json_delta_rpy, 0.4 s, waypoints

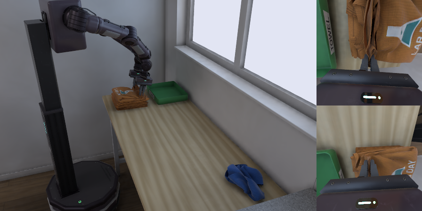R 489 -49 95, -22 5 -97, -96 17 22, 7. L 513 102 92, -23 4 -97, -96 17 23, 6. Base. Camera -294 -1626 892, 45 77 -45, 86 -51 -1

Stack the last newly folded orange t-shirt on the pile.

{"right": {"position": {"x": 0.2, "y": 0.1, "z": -1.3}, "rotation": {"roll": 0.0, "pitch": 0.1, "yaw": 0.1}, "grip": 0.04}, "left": {"position": {"x": 2.1, "y": -1.7, "z": -0.2}, "rotation": {"roll": 0.5, "pitch": -0.2, "yaw": 0.0}, "grip": 0.04}}
